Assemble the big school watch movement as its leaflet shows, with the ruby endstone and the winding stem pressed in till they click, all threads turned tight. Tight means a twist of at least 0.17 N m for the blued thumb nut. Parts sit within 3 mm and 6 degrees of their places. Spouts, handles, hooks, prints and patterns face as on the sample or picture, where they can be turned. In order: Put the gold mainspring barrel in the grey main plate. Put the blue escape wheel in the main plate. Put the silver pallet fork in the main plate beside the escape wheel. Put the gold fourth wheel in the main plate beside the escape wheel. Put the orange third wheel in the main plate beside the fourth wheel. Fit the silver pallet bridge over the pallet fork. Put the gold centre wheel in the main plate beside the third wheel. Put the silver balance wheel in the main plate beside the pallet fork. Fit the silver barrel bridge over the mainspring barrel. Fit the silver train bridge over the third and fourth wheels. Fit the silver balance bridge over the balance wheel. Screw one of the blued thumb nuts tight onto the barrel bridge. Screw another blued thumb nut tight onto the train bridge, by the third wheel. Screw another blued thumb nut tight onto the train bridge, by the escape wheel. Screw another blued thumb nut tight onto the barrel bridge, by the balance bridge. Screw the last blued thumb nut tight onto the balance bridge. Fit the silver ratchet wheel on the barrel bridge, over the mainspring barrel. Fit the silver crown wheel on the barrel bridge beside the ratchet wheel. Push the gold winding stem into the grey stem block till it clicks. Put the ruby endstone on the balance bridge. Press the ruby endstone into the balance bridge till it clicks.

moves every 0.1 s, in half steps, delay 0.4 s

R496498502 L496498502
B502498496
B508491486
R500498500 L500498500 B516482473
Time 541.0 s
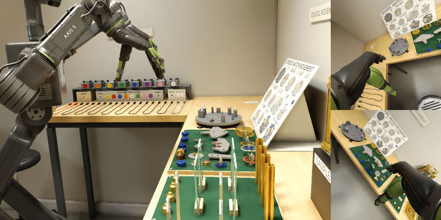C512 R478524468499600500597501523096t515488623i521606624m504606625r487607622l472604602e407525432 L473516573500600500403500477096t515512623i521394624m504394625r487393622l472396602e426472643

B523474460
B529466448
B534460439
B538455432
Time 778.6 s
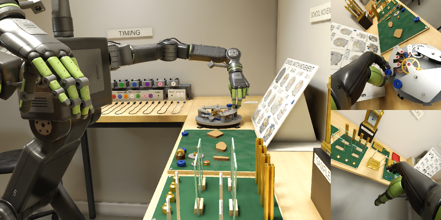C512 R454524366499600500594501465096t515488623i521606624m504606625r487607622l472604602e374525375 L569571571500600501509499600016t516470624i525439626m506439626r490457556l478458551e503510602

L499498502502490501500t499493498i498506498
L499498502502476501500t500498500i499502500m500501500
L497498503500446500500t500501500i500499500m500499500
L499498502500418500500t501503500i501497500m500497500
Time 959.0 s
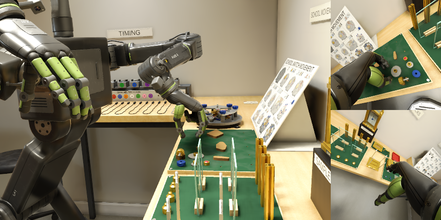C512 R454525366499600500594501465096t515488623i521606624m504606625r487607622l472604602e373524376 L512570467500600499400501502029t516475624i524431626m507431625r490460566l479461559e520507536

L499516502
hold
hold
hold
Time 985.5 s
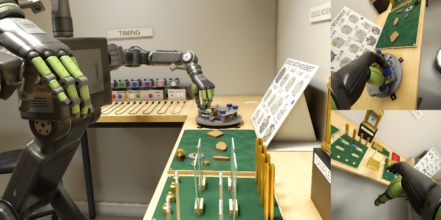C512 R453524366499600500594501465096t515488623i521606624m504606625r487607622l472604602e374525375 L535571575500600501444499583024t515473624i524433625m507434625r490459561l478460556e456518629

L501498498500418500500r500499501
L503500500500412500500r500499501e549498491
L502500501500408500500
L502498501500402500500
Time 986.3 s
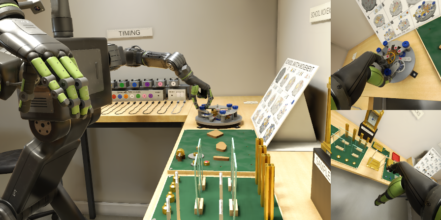C512 R453524366499600500594501465096t515488623i521606624m504606625r487607622l472604602e374525375 L535571575501600500406501467024t515472624i524433625m507433625r490460566l478461560e465516627

L500500500500398503500
L500498500500398503500e562488452
L499498502502426501500
L499498502500468500500
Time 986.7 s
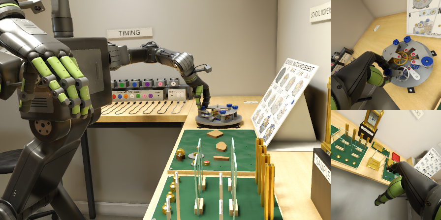C512 R454524366499600500594501465096t515488623i521606624m504606625r487607622l472604602e374525375 L535571575502600500454501411024t515472624i524433625m507433625r490460566l478461560e486512617

hold
hold
L499498502500502500500t500497500i500503500m500502500
L500500500500504500500t500495500i500505500m500505500
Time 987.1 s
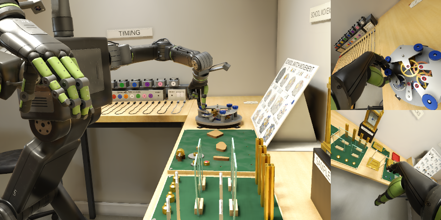C512 R454524366499600500594501465096t515488623i521606624m504606625r487607622l472604602e374525376 L535571575501600501511501401024t515472624i524433625m507433625r490460566l478461560e495511610

L500500500500508500500t500495500i500505500
L499500502500520500500t500501500i500505500m500505500
L499500502500552500500t500496499i499502499m499502499e474498523
L499500502500584500500t500491497i499503498m499503498r500500498l501500498
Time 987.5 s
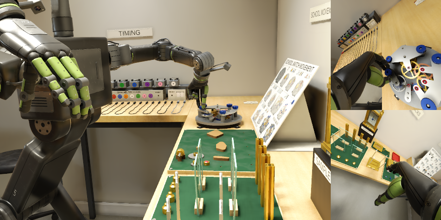C512 R454524366499600500594501465096t515488623i521606624m504606625r487607622l472604602e374525376 L535571575501600501513501401023t515472624i524434625m507434625r490460566l478461560e495511610

L498498499500598500500t500487496i499504498m500503498r500500497
L497498500500602500500t500489497l501500497
L499498502498602499500r500500497
L499498502498602499500m500505499r500500497l501500497e393524547
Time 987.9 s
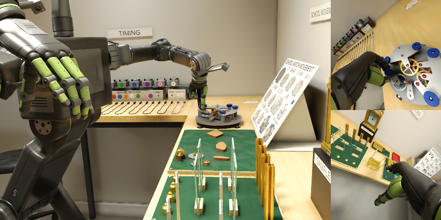C512 R454524366499600500594501465096t515488623i521606624m504606625r487607622l472604602e374524376 L535571575501600501485501401018t515471625i524438626m506437625r490460566l478461560e490511614

L499498502501600498500r500500497
L500498500501598498500e403528527
L500500500500596500500m500505498r500500497l500500498
L500500500497592500500
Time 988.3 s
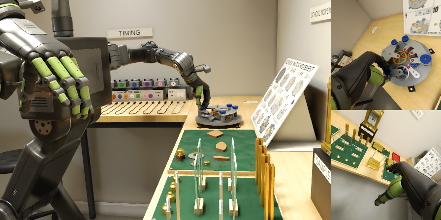C512 R454524366499600500594501465096t515488623i521606624m504606625r487607622l472604602e374525376 L535571575500600500427500431017t515469624i524437625m506437625r490460563l479461557e476514623

L500498500498586499500
L500498500498582499500r499499498l500499498
L500498500500578500500
L501498498500578500500
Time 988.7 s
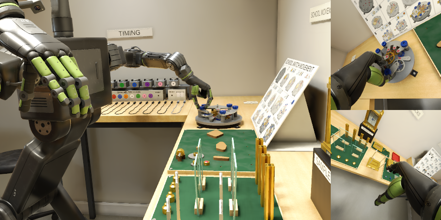C512 R453524366499600500594501465096t515488623i521606624m504606625r487607622l472604602e374525375 L535571575500600501400500499017t515469624i524437625m506437626r491460560l479461554e456519629

L501498498500578500500r500498499l500499499
L498498499498578499500
L498498499498582499500
L498500499500586500500
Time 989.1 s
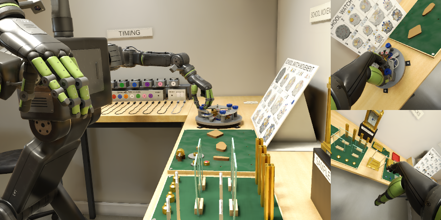C512 R453524366499600500594501465096t515488623i521606624m504606625r487607622l472604602e374525375 L535571575499600501418499557017t515469624i524437625m507437625r490460557l479460552e452518630

L498498499501590498500
L498498499501594498500
L498498499500598500500
L498498499500598500500
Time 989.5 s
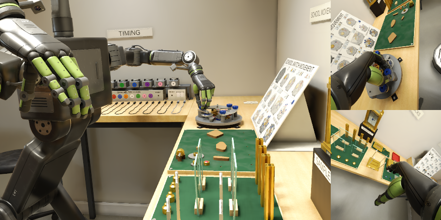C512 R454524366499600500594501465096t515488623i521606624m504606625r487607622l472604602e374525375 L535571575499600501463499593017t515469624i524437625m507437625r490458556l478459551e461517628

L498498499500602500500
Re500498500 L498498499501596498500e569482453
L498498499501562498500
L498498499503526500500
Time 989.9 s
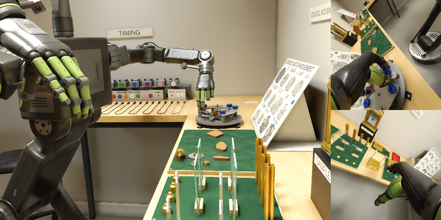C512 R454524366499600500594501465096t515488623i521606624m504606625r487607622l472604602e374525375 L535571575499600501541500591017t515469624i524437625m507437625r490458556l478459551e481513620

hold
L497498500
L497498500500498500500t499492498i499504499m500503499r500499500
L497498500500490500500t500497500i500501500m500501500
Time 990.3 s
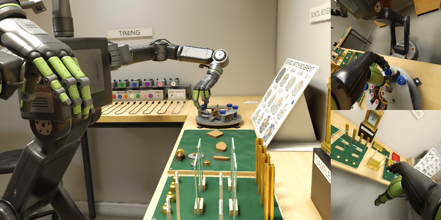C512 R454524366499600500594501465096t515488623i521606624m504606625r487607622l472604602e374524376 L535571575499600501583500556017t516470624i524437625m507438625r490458556l478459551e491511613

L497498500501478498500t500501500i500499500m500499500r500501500
L497498500501448498500t500503500i500497500m500497500r500501500
L497498500500416500500
L497500503498402499500
